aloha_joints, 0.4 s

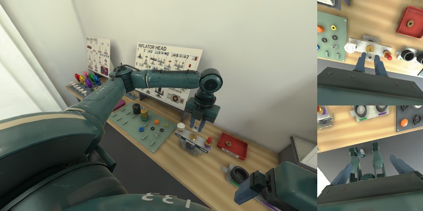R joints 98 33 -71 138 112 -100 108, 243 -99 215, 0 0 -100, 0 -100 0, 110. L joints 90 35 -84 105 92 -95 70, 438 114 144, 0 -1 -100, 0 -100 1, 26. Torso joints 309. Base. Camera 98 53 486, 63 49 -60, 61 -79 0
[1.578, 0.605, -1.473, 1.824, 1.604, -1.661, 1.218, 0.23, 1.710, 0.583, -1.237, 2.410, 1.960, -1.751, 1.882, 1.00, 0.309, 0.000, 0.000, 0.000]

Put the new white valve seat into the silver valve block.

[1.572, 0.609, -1.475, 1.826, 1.597, -1.655, 1.214, 0.13, 1.710, 0.584, -1.236, 2.410, 1.959, -1.751, 1.882, 1.00, 0.309, 0.000, 0.000, 0.000]
